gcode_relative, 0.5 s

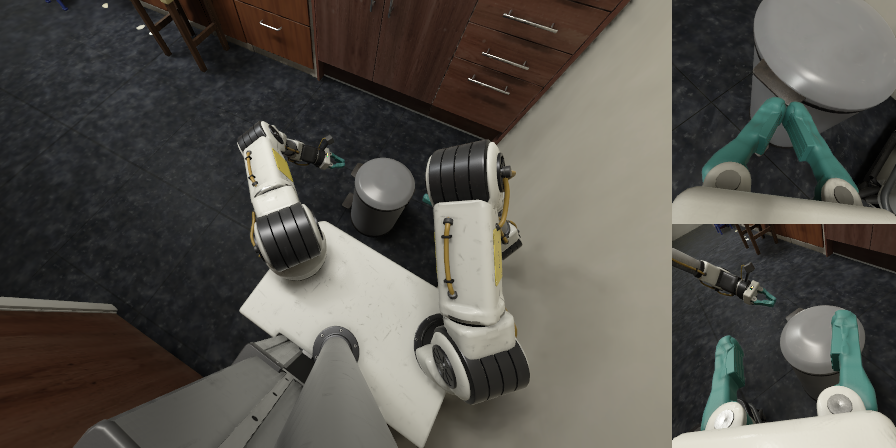R 414 -30 656, 42 87 -26, 90 -44 -4, 72. L 493 331 414, 53 -68 -50, -79 -61 0, 0. Camera -11 32 1252, 30 20 -93, 54 -84 0

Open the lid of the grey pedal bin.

T1 G91 G1 X-0.5 Y0.6 Z-42.6
T2 G91 G1 X0.5 Y-0.4 Z-42.5 A0.0 B0.0 C0.0 S0.4
